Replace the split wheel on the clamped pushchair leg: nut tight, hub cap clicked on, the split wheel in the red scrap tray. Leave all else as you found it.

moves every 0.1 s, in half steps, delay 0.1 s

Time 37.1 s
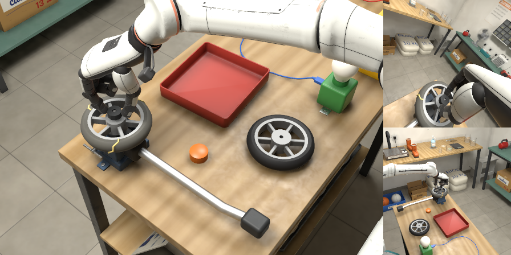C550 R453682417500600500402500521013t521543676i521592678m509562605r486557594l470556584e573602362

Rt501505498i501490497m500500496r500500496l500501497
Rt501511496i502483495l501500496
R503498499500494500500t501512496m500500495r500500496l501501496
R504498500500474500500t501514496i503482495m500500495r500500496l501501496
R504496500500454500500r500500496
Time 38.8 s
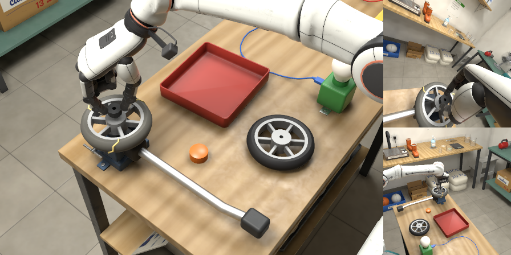C550 R453679417500600500402500479011t521544676i522590678m510563589r486561580l469559572e567608369

R521462508500506500500
R548474521500514500500
R574488531500522500500
R589498536500528500500
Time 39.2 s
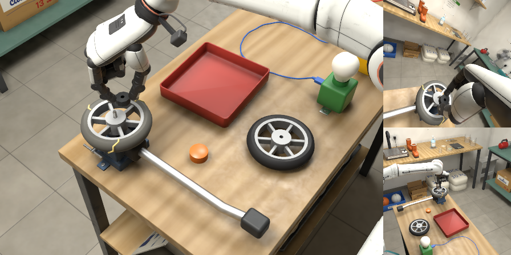C550 R460673420500600500401500487012t521544676i522589678m510564589r486561580l469559572e572604368

R591510537500530500500
R585526535500528500500
R581542534501524498500
R569560527501520498500
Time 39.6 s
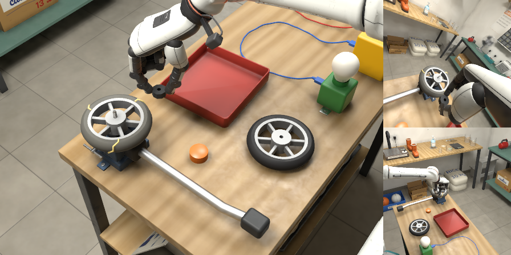C550 R479677428499600500400499509012t521544676i522589678m510564589r486561580l469559572e585597361

R556574522501516498500
R539586515501512498500
R525592508501508498500
R512590502
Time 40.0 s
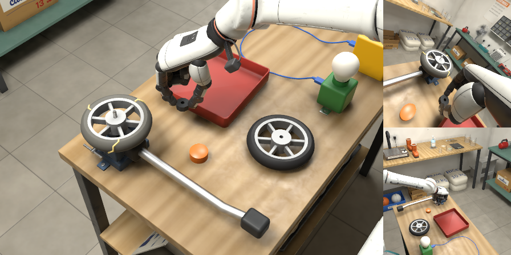C550 R489694433499600499402499520012t521544676i522589678m510564589r486561580l469559572e590596360

R504582500
R503562499
R503540499
R503516499
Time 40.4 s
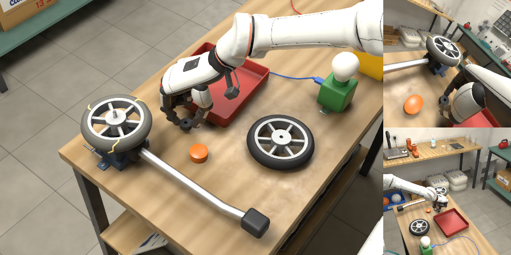C550 R490711433500600499402500521012t521544676i522589678m510564589r486561580l469559572e586598365

hold
hold
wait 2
R501498498t503515496i502484495
hold
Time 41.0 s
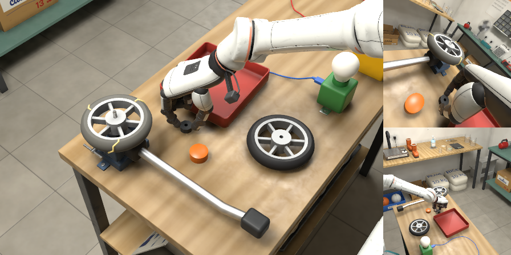C550 R490712433500600500402500521012t521544676i522589678m510564589r486561580l469559572e585599365

R500498500
hold
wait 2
R503500499
R503504499
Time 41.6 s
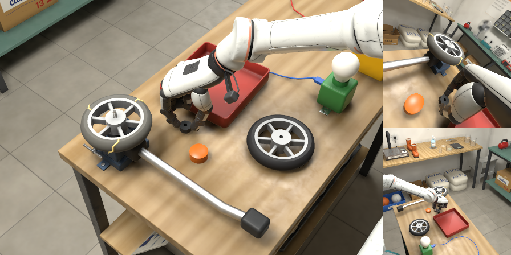C550 R490712433500600500402500521012t522543676i522589678m510564589r486561580l469559572e585599365

R503508499
R503508499
R501508498
R503498499
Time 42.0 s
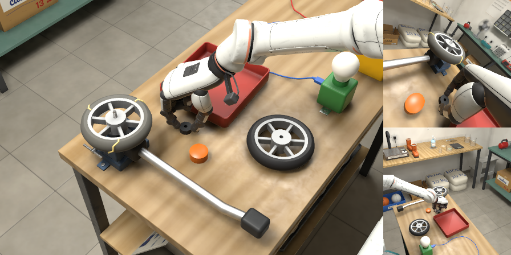C550 R490713433500600500402500521012t522543676i522589678m510564589r486561580l469559572e585599366

hold
hold
hold
hold
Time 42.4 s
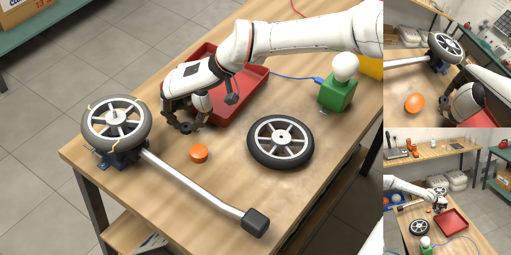C550 R490713433500600500402500521012t522543676i522589677m510564589r486561580l469559572e585599366

hold
R501498498t501508498i501492498
Rt501500500i500499500
Rt500499500i500501500
Rt500498500i500501500
Rt500498500i500502500
Rt500498500i500502500
Rt500495500i500507500m500498504r500497504l500500503
Ri500508500m500497506r500496505l500498505
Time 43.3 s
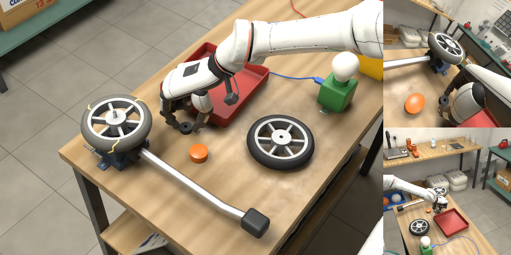C550 R490713433500600500402500521016t522540676i522591678m510564589r486561580l469559572e585599366

Ri499508500m499498511r500497510l501496506
Ri499506500m499499510l501498507
R503488499m499501509r500499505
R503468499t500499501i500501500m500500503r500500503l500501504
